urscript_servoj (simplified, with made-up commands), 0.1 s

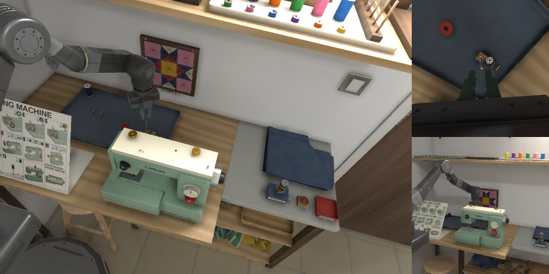R joints 20 59 58 0 62 120, 641 -281 129, 0 0 -100, 64 -77 0, 15. Torso joints 525. Base. Camera -25 -602 892, 64 6 -77, 23 -96 12
servoj([0.3498, 1.0382, 1.0200, 0.0018, 1.0813, 2.0999])
rq_move(220)
set_torso([0.525])
set_base([0.000, 0.000, 0.0000])

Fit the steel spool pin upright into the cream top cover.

servoj([0.3499, 1.0402, 1.0200, 0.0025, 1.0781, 2.1002])
